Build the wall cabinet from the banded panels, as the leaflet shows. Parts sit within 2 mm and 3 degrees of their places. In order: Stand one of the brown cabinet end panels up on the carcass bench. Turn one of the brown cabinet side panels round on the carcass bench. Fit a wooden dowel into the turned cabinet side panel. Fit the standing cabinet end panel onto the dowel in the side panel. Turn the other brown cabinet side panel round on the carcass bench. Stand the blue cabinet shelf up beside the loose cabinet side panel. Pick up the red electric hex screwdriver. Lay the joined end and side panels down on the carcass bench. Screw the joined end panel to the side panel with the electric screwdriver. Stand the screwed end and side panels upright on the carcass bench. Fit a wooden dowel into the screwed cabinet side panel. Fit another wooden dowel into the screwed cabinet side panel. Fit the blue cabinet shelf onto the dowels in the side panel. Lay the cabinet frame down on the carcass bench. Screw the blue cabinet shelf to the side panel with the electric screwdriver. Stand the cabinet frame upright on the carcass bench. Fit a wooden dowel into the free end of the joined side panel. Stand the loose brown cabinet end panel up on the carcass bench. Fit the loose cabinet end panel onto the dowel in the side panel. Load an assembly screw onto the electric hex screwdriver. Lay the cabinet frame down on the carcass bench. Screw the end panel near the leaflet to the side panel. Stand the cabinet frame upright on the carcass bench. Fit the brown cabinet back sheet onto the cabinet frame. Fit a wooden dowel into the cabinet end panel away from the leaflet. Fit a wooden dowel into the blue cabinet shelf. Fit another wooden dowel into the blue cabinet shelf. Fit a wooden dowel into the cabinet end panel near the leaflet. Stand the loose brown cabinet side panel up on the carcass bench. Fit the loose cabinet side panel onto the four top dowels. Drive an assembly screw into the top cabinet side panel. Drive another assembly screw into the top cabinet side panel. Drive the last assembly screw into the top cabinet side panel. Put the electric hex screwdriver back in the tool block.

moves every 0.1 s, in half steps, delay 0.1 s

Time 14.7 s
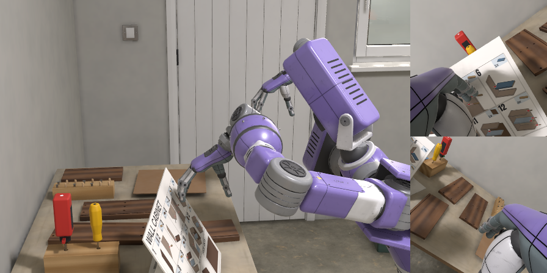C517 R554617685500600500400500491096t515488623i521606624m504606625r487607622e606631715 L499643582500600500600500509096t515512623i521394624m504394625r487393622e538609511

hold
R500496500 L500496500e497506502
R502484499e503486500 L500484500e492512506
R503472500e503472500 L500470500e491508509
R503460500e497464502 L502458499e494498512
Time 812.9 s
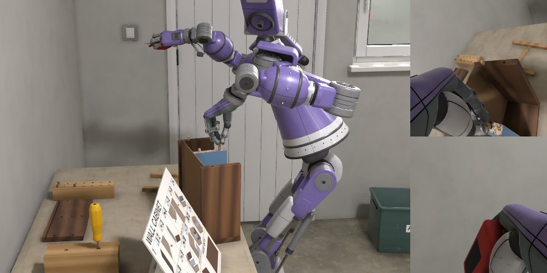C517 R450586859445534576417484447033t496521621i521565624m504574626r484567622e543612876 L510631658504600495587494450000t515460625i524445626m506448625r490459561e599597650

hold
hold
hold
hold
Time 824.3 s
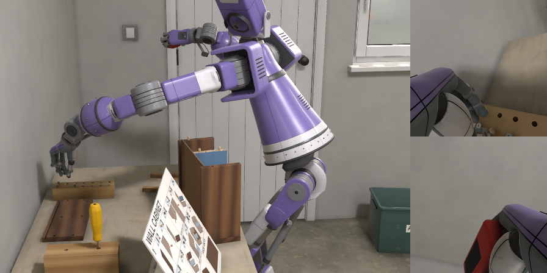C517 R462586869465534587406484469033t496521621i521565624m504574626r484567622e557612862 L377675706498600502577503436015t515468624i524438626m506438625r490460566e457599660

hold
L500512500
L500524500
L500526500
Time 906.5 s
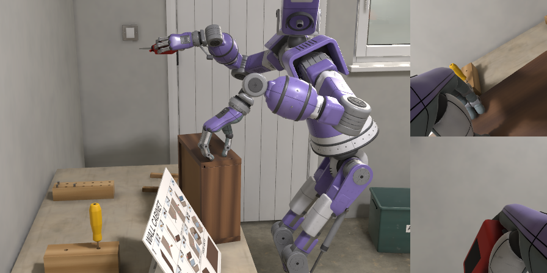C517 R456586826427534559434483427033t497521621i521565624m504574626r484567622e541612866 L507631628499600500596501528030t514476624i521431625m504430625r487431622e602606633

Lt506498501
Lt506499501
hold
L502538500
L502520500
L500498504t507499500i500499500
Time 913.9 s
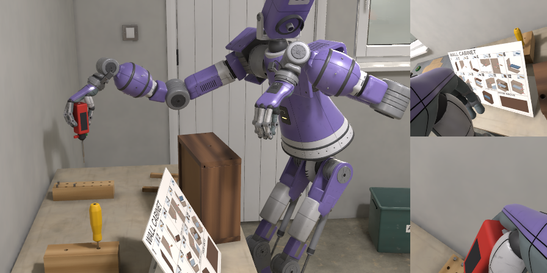C517 R390634718504597474404496471033t497521621i521565624m504574626r484567622e471620773 L543611611501600498568501573030t515476624i521431625m504431625r487431622e627592625

B508503522
hold
hold
hold
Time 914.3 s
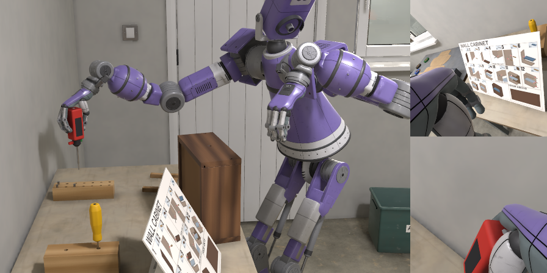C517 R389634704506597475406497465033t497521621i521565624m504574626r484567622e467620761 L548611607502600498564501577030t515476624i521431625m504431625r487431622e634591626

hold
hold
E498500
E486500
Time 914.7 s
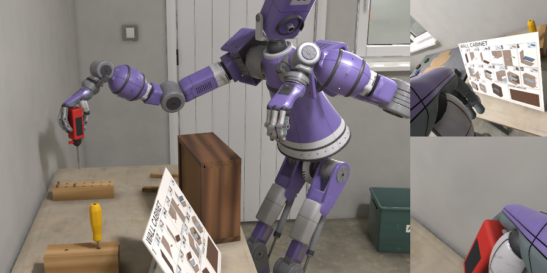C517 R389634705506597475406497465033t497521621i521565624m504574626r484567622e467620761 L548611607502600498564501577030t515476624i521431625m504431625r487431622e633591626

E465501
E437502
E409502
E384503
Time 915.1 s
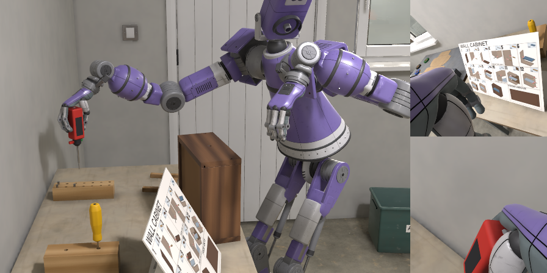C517 R389634705506597475406497465033t497521621i521565624m504574626r484567622e467620761 L548611607502600498564501577030t515476624i521431625m504431625r487431622e633591626

E362504
E346505
E335505
E330505
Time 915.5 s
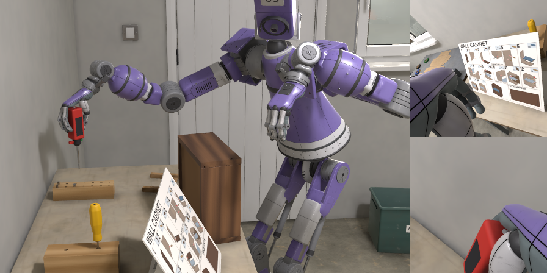C517 R389634705506597475406497465033t497521621i521565624m504574626r484567622e467620761 L548611607502600498564501577030t515476624i521431625m504431625r487431622e633591626

E333505
E341504
E355504
E376503
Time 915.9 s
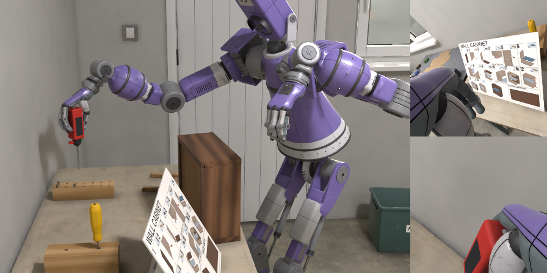C517 R389634705506597475406497465033t497521621i521565624m504574626r484567622e467620761 L548611607502600498564501577030t515476624i521431625m504431625r487431622e633591626

E400503
E430502
E460501
hold
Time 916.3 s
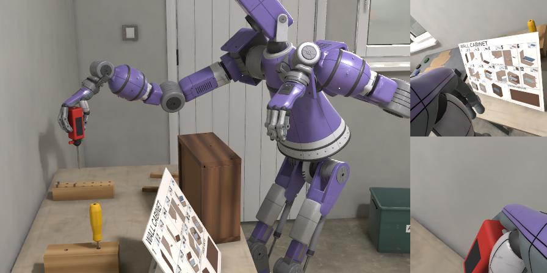C517 R389634705506597475406497465033t497521621i521565624m504574626r484567622e467620761 L548611607502600498564501577030t515476624i521431625m504431625r487431622e633591626

hold
hold
hold
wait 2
R492516502 L502506486494500508500
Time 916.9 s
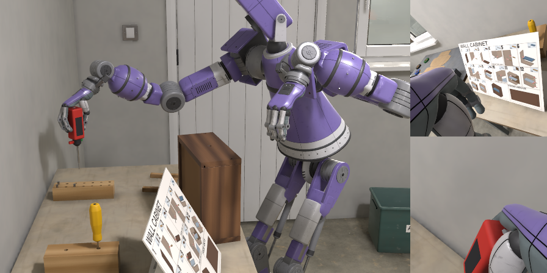C517 R389634705506597475406497465033t497521621i521565624m504574626r484567622e467620761 L548611607502600498564501577030t515476624i521431625m504431625r487431622e633591626

R484534502 L503512472488498516500
R486538500 L501520460483498524500
R488530498 L495522452479498527500
R494518500 L475524455479498527500
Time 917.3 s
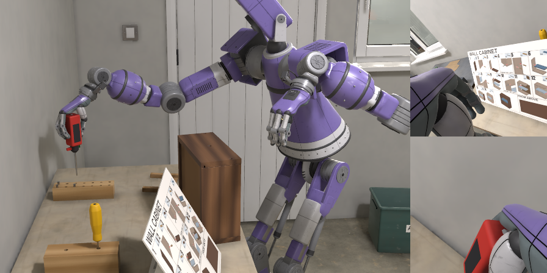C517 R387641705506597475406497465033t497521621i521565624m504574626r484567622e467621761 L548614600488599488562517577030t515476624i521431625m504431625r487431622e635603629

L453524467481500522500
L444518484488500512500
L444508502496500502500
L446502511
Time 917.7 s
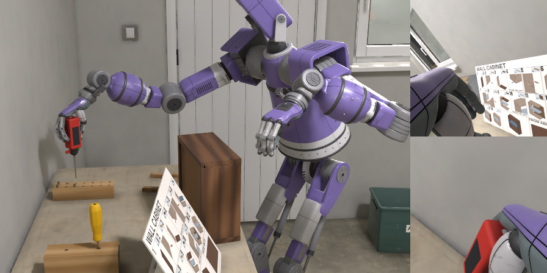C517 R386642705506597475406496465033t497521621i521565624m504574626r484567622e467621761 L537618594476594477559532574030t515476624i521431625m504431625r487431622e635609630

L450500511500500498500
L452502511502500496500e460308481
L450502515504500494500e436352488
L441504520504502492500e420392490
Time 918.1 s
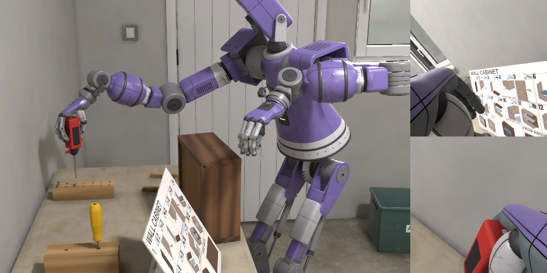C517 R386642705506597475406496465033t497521621i521565624m504574626r484567622e467621761 L527619596479595478560530574030t515476624i521431625m504431625r487431622e629576624

L448500517502502494500e426422496
R500500500 L460500513502502496500
L478498507
L494500502
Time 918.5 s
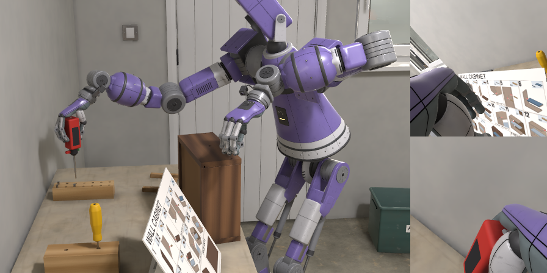C517 R386642705506597475406497465033t497521621i521565624m504574626r484567622e467621761 L516619600483597480562526574030t515476624i521431625m504431625r487431622e613558623

hold
hold
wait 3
R500496502 L502500502
hold
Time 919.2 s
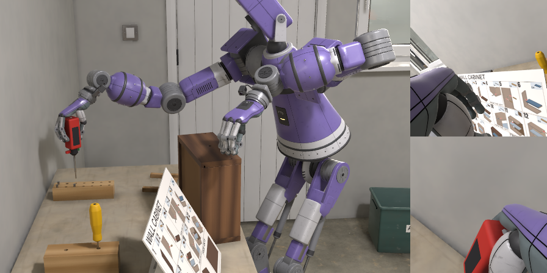C517 R386642705506597475406497465033t497521621i521565624m504574626r484567622e467621761 L516619600483596480562526574030t515476624i521431625m504431625r487431622e612557623

hold
hold
R496506498
R494516496
R494518498500498500500r503495499
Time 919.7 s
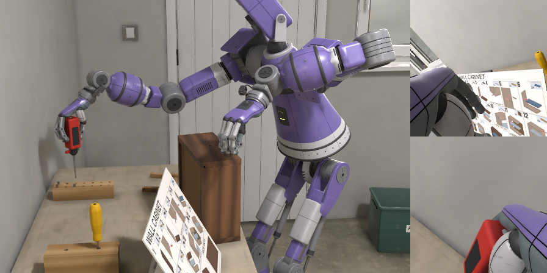C517 R385643705506597475406496465033t497521621i521565624m504574626r484567622e467621761 L516619600483596480562526574030t515476624i521431625m504431625r487431622e612557623

R496516500
R498512500 L502498500
R500512500
R500510500
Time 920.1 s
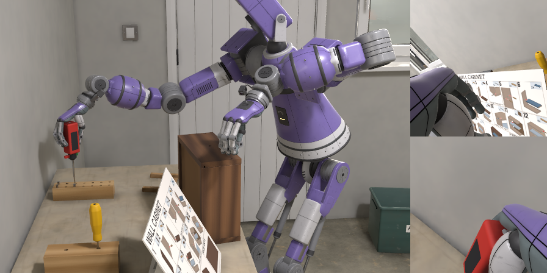C517 R385647705506597475407497465033t497521621i521565624m504574626r484567622e468621760 L516619600483596480562526574030t515476624i521431625m504431625r487431622e612557623

R500510500
R500510500
R500508500
R498508498
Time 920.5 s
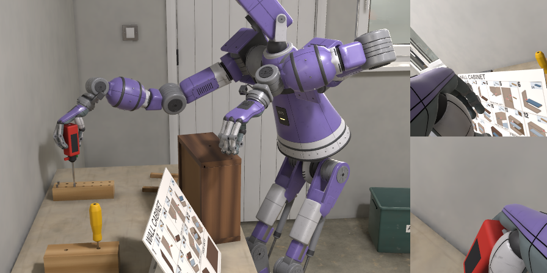C517 R384648705506596474407496465033t497521621i521565624m504574626r484567622e468622760 L516619600483596480562526574030t515476624i521431625m504431625r487431622e612557623

hold
R500506500500500500500
R500506502
R500506504
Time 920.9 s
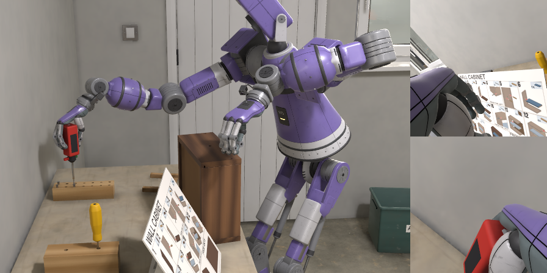C517 R384649705505597475407496465033t497521621i521565624m504573626r484567622e468622760 L516619600483596480562526574030t515476624i521431625m504431625r487431622e612557623

R502506504
R504506502
R504506500r503494498
R504506498
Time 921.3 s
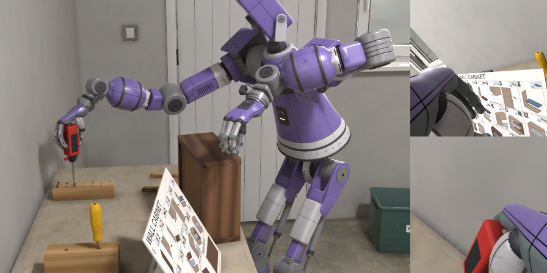C517 R384649705505596474407496465033t497521621i521565624m504574626r484567622e468622760 L516619600483596480562526574030t515476624i521431625m504431625r487431622e612557623

hold
hold
R500506500
R498506500
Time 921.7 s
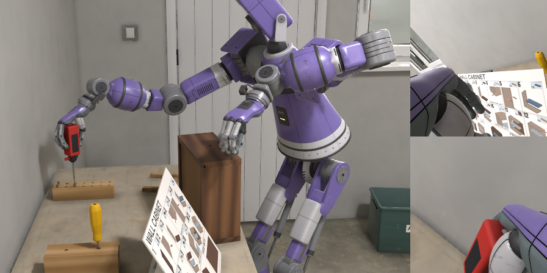C517 R385649705505596474407496465033t497521621i521565624m504574626r484567622e468623760 L516619600483596480562526574030t515476624i521431625m504431625r487431622e612557623

hold
hold
hold
hold
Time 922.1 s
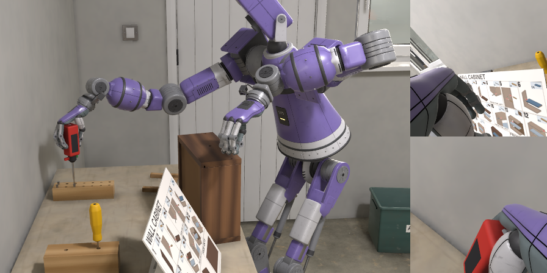C517 R385649705505596474407496465033t497521621i521565624m504574626r484567622e468622760 L516619600483596480562526574030t515476624i521431625m504431625r487431622e612557623

hold
hold
hold
hold
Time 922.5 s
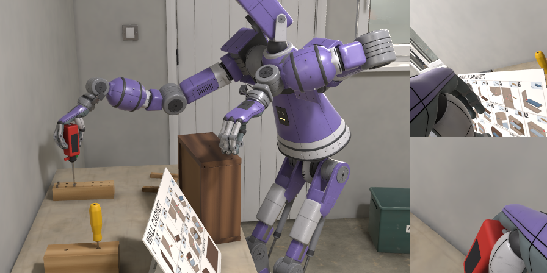C517 R385649705505596474407496465033t497521621i521565624m504574626r484567622e468622760 L516619600483596480562526574030t515476624i521431625m504431625r487431622e612557623

hold
hold
hold
hold
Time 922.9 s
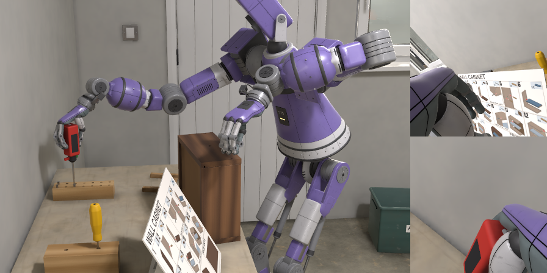C517 R385649705505596474407496465033t497521621i521565624m504574626r484567622e468622760 L516619600483596480562526574030t515476624i521431625m504431625r487431622e612557623

hold
R500502500
R500494500
R500486500
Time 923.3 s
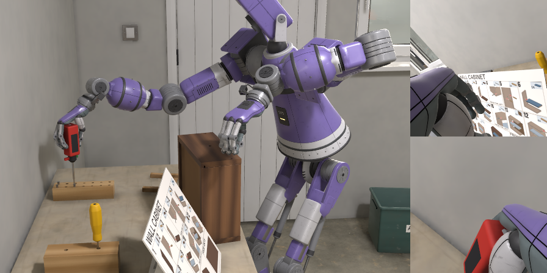C517 R385649705505597474407496465033t497521621i521565624m504574626r484567622e468622760 L516619600483596480562526574030t515476624i521431625m504431625r487431622e612557623

R500474500 L500500500
R500470500
R500472500
R500472502
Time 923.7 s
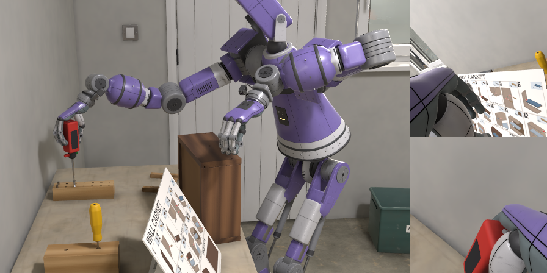C517 R385645705506596474407496465033t497521621i521565624m504574626r484567622e467621760 L516619600483596480562526574030t515476624i521431625m504431625r487431622e612557623

R500472502
R500472500
R500472500
R500468500
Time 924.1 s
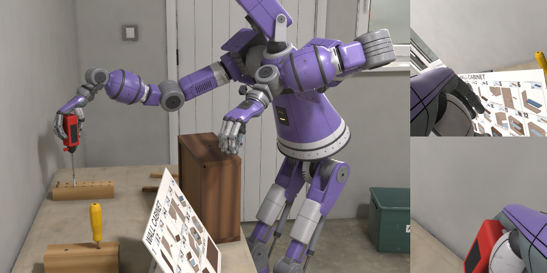C517 R385639705506596474407496465033t497521621i521565624m504574626r484567622e466619760 L516619600483596480562526574030t515476624i521431625m504431625r487431622e612557623

R500470500
R500480500
hold
hold
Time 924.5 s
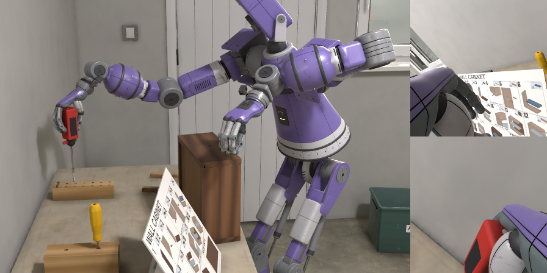C517 R384634705506596474407496465033t497521621i521565624m504574626r484567622e465616759 L516619600483596480562526574030t515476624i521431625m504431625r487431622e612557623

hold
hold
R520494489500496508500 L518516494494496504500t500506500i500493500m500494500r500493500
R543488475498492518500 L538532487488492508500t500508500i500492500m500493500r500492500
R561484464497488526500 L559550480480490511500
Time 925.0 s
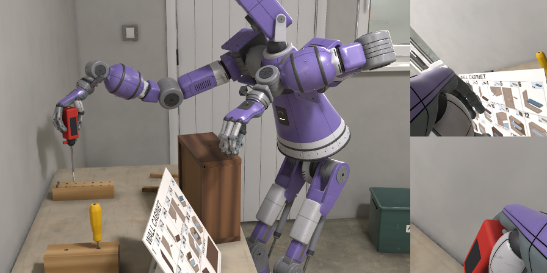C517 R386633704504597474407494464033t497521621i521565624m504574626r484567622e466618760 L517620600483596478561528574033t515477624i521429625m504429625r487429622e614559622

R571480458495484530500 L571562474474486515500t500503500
R575482456495482532500 L577572472472484517500
R573482458497482532500 L577570476472486517500e591676548
R573482458497482530500 L574568484469488519500e588672576
